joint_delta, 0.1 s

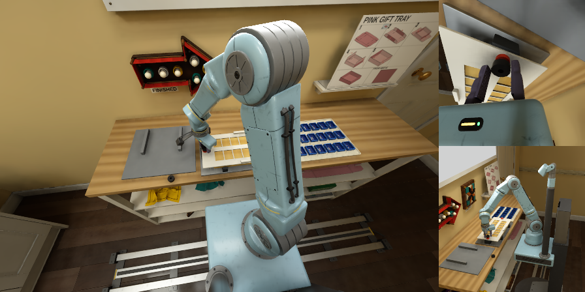R joints -23 22 6 121 -15 43 74, 424 198 79, 0 0 -100, 80 60 0, 38. Torso joints 495. Base. Camera 13 175 614, 59 -8 -80, -13 -99 0

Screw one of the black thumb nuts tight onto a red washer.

R567503594504444509265500 B500500500
